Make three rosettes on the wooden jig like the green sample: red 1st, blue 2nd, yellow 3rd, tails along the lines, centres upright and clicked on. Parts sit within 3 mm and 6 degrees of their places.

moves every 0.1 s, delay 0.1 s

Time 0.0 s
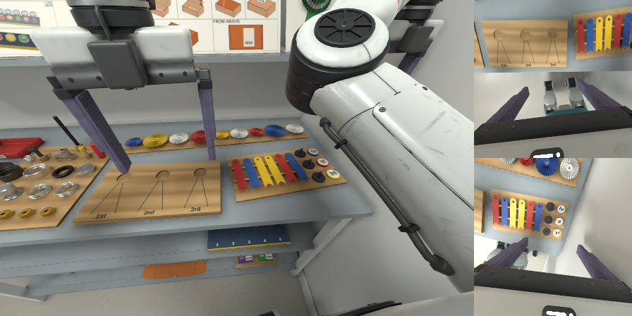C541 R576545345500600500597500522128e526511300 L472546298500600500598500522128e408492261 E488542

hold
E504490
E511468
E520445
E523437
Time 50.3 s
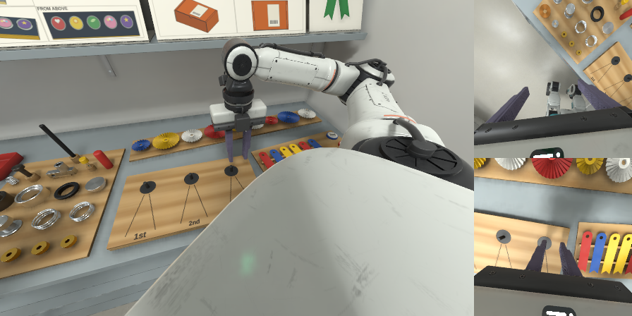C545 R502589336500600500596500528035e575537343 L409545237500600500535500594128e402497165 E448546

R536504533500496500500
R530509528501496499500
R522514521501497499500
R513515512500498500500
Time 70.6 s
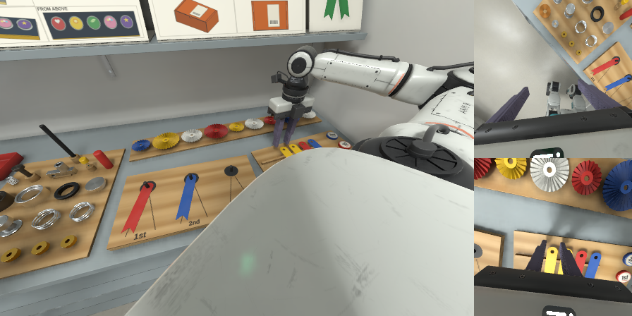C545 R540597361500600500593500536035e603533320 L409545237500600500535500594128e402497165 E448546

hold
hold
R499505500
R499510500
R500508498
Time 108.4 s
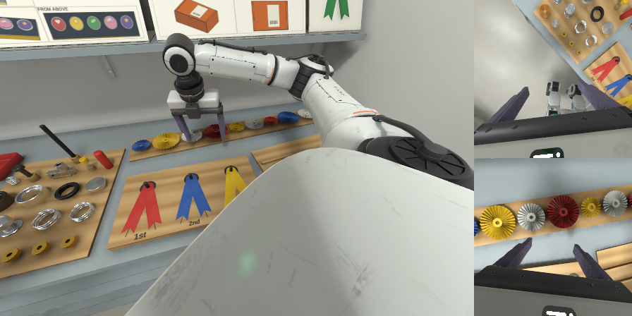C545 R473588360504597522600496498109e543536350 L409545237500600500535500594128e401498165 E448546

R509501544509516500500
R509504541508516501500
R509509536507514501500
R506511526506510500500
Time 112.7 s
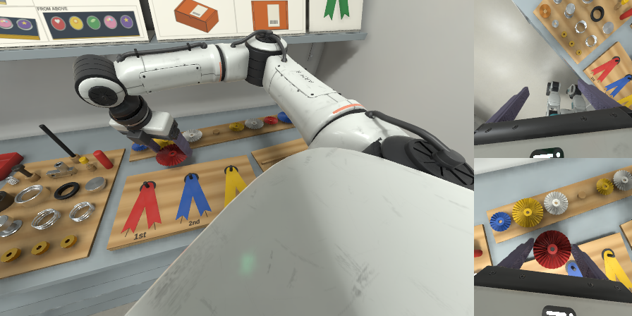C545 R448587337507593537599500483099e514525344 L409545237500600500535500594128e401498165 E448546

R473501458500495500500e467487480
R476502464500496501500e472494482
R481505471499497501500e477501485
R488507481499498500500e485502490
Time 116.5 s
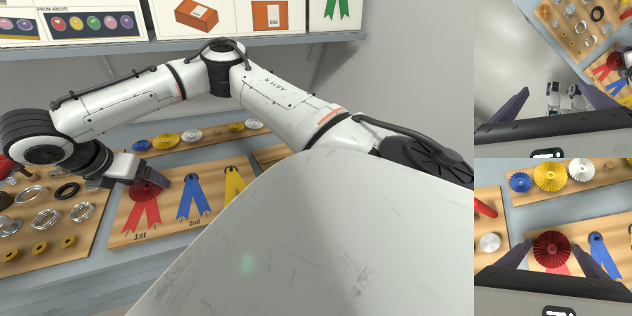C545 R435596316504593537600500491109e494526333 L409545237500600500535500594128e401498165 E448546

R513479510
R523482518500501500500
R534489526501501500500e535491519
R540496530501502500500
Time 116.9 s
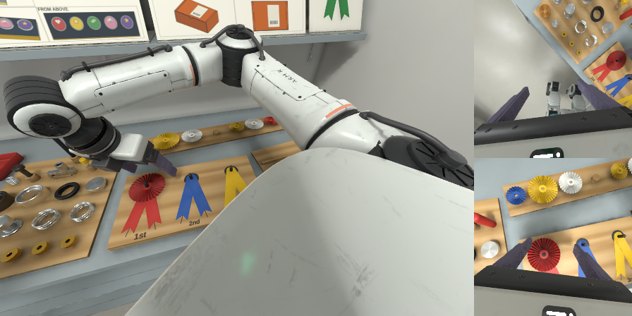C545 R442588322504593537599500490109e500522337 L409545237500600500535500594128e401498165 E448546

R543499531
R543500532500502499500
R543500533501502499500
R542500533501502499500e549503510
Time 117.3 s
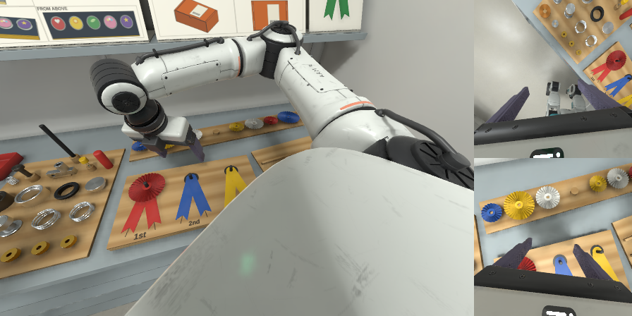C545 R461587336504592538599501487109e521521346 L409545237500600500535500594128e401498165 E448546

R542500532501502499500e550503506
R543500532501502499500e551507503
R543500532501502499500e550508499
R543500532501502499500
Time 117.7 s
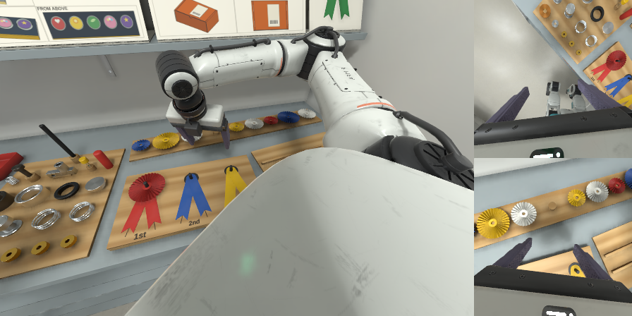C545 R479587350506592539599500485109e544524349 L409545237500600500535500594128e402498165 E448546

R543500532501502499500
R543500533501503499500
R542500532
R542500532501502500500
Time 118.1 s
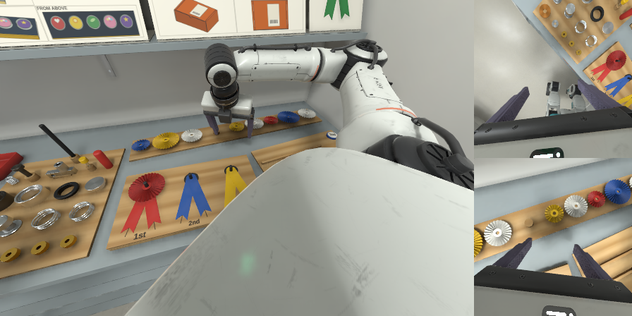C545 R498587365507592539598500482109e566529346 L409545237500600500535500594128e401497165 E448546

R543500532501502500500
R543500532501502499500
R542500533501502499500
R543500533502502499500
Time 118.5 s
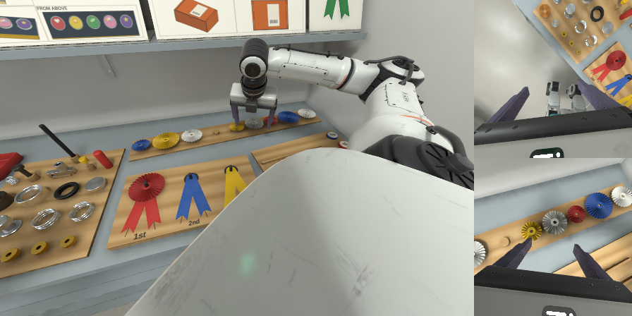C545 R517587379508591540598500480109e583535338 L409545237500600500535500594128e401497165 E448546

R543500532502502499500
R542499532501502500500
R542499532501502500500e515509485
R543500532501502499500e512509488
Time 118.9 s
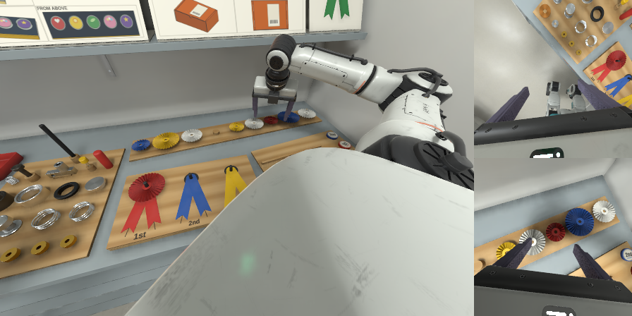C545 R536587394509591541597500477109e593539331 L409545237500600500535500594128e402497165 E448546

R542501532501502499500e510506490
R540504530502502500500e507505492
R534508526502502500500
R526511520
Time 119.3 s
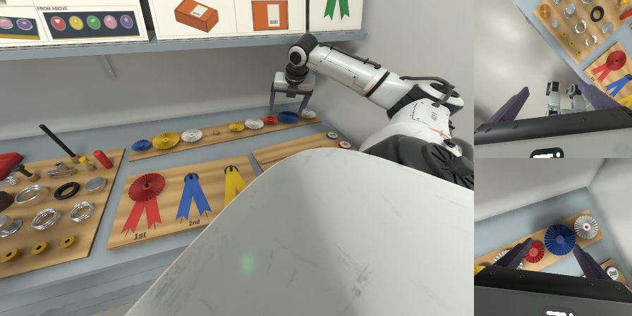C545 R554589407511590542597501474109e597542326 L409545237500600500535500594128e402498165 E448546

R515512511
R506510505
R501507502
R500504500
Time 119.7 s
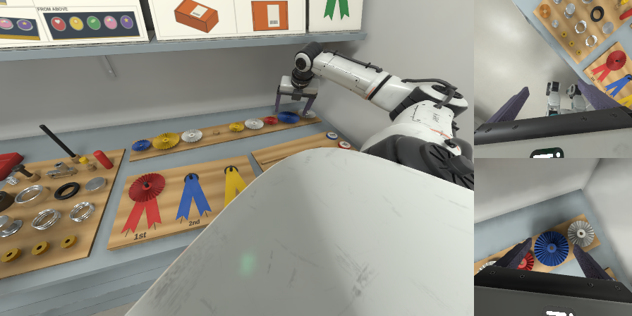C545 R559593412511590542597500474109e598543325 L409545237500600500535500594128e401498165 E448546

hold
R500501500
hold
R500501500
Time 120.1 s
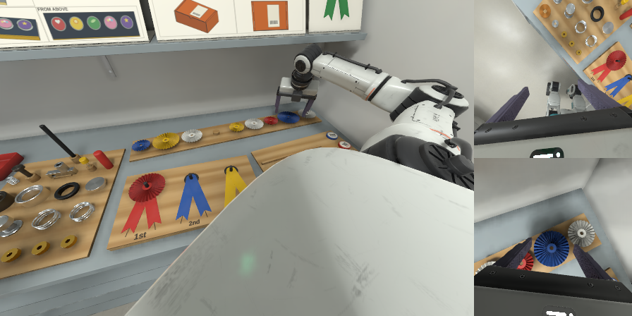C545 R559594412511590542596500474109e599543325 L409545237500600500535500594128e401498165 E448546

hold
hold
R499505501
R499510502
R499509502
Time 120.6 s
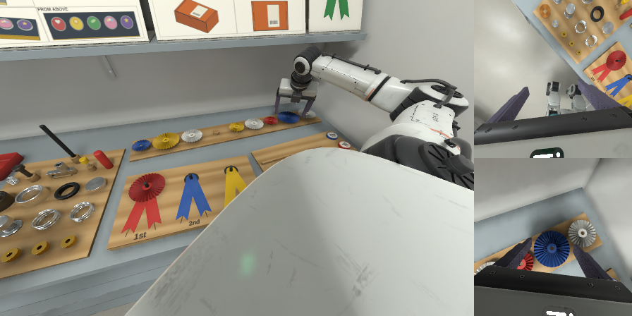C545 R559596412511590542596500474109e599543325 L409545237500600500535500594128e401498165 E448546

R499505501
R500502500
R500501500
R500501500500500500486
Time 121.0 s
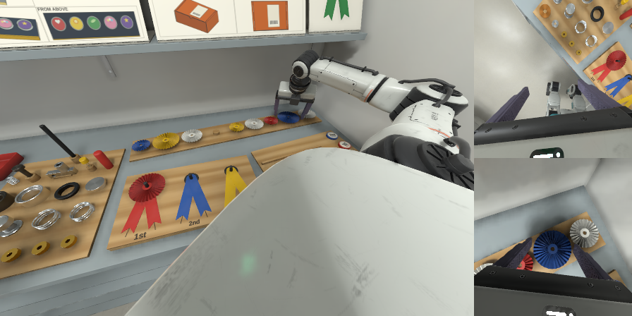C545 R559598412511590542596500474109e598542325 L409545237500600500535500594128e401498165 E448546

hold
hold
hold
hold
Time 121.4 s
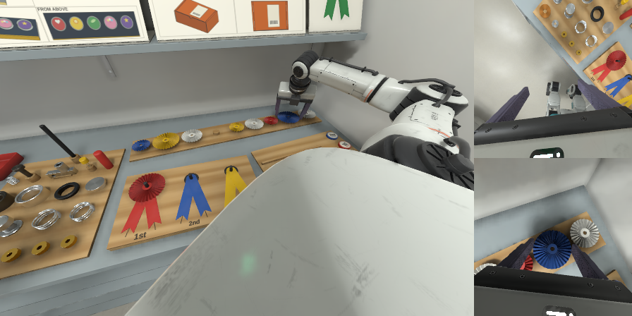C545 R559598412511590542596500474099e598542325 L409545237500600500535500594128e401498165 E448546

hold
R500499500500500500496
hold
R500500500
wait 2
R499490499
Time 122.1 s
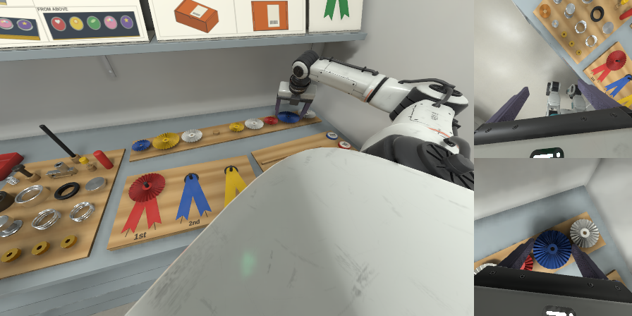C545 R559598412511590542596500474099e598542325 L409545237500600500535500594128e401498165 E448546

R497480497
R489476490
R480478482500499500500
R470486473
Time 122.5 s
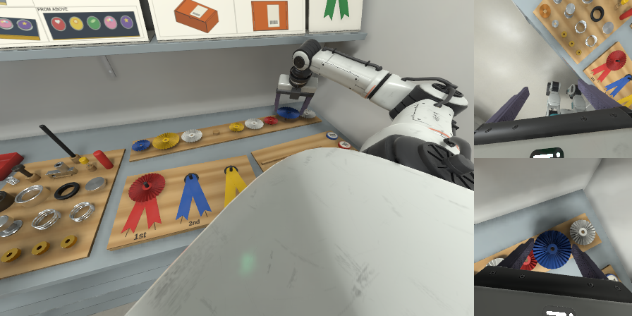C545 R556590409511590543597501474099e598542325 L409545237500600500535500594128e401498165 E448546

R463494466499498500500e496501504
R460499463499497500500e493500507
R459500462499498500500e491498509
R459501461499498500500
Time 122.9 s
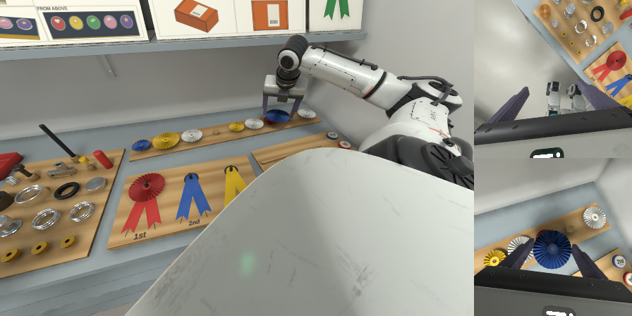C545 R540587394510590543597500477099e597542327 L409545237500600500535500594128e401497165 E448546

R459501462499498500500
R459501462499498500500
R458500462499497500500
R458500462
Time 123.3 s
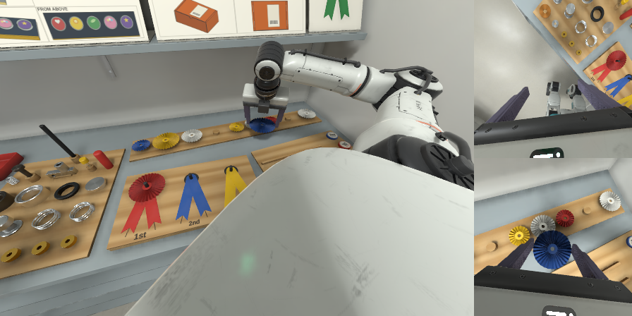C545 R522587377509590544598500480099e590538333 L409545237500600500535500594128e401497165 E448546

R459501462499498501500
R459501462499497501500
R459500462499497500500
R459500462499498500500e451482518
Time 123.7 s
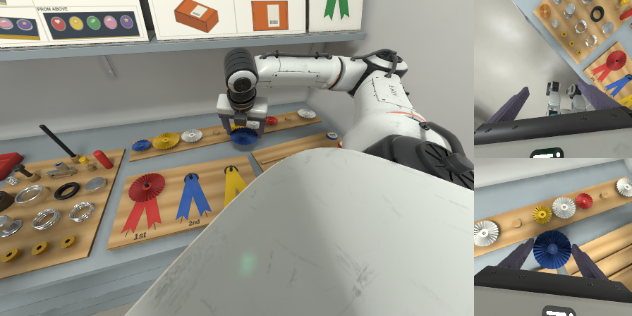C545 R504587361507590544599500483099e575532342 L409545237500600500535500594128e401497165 E448546

R459500462499498500500e447480514
R459500462500497501500
R459500463
R459500463499498501500
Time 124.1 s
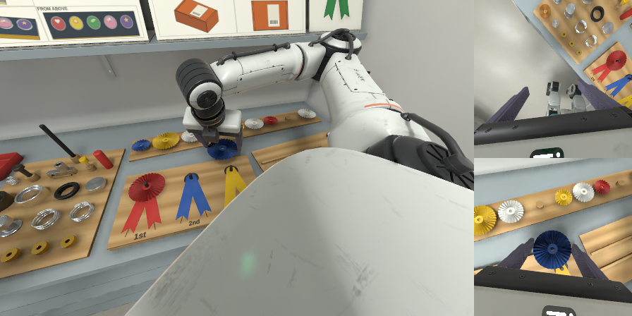C545 R486587344506589544599500487099e552525349 L409545237500600500535500594128e402497165 E448546

R459501462499497500500e441483494
R463502465e447479489
R469503471499498501500e457488488
R478506481
